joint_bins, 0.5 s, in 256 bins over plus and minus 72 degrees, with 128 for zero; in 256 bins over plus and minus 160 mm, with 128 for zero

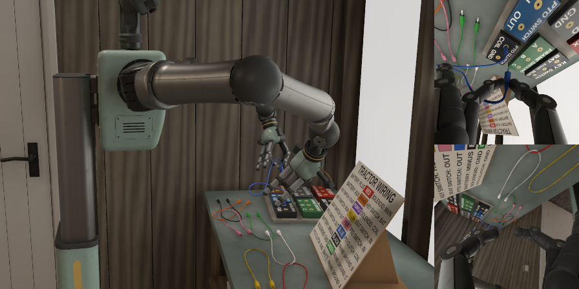R joints 104 62 -116 108 -44 28 -62, 504 -188 233, 0 64 -77, -91 -33 -27, 22, tips 0 -21 129, 23 103 129, 0 19 131, -23 102 129. L joints 97 50 -110 86 -53 20 -34, 621 241 193, 13 -43 -89, 96 27 1, 4, tips 0 12 144, 23 -90 139, 0 -10 146, -23 -87 141. Torso joints 859. Base. Camera -35 -1415 606, 23 95 -19, 97 -24 1

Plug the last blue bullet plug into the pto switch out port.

128 128 128 128 128 128 128 45 128 128 128 128 128 128 128 128 128 128 128 128 113 120 128 107 131 124 144 0 128 128 128 128 128 128 128 128 128 128 128 128 128 128 128 128
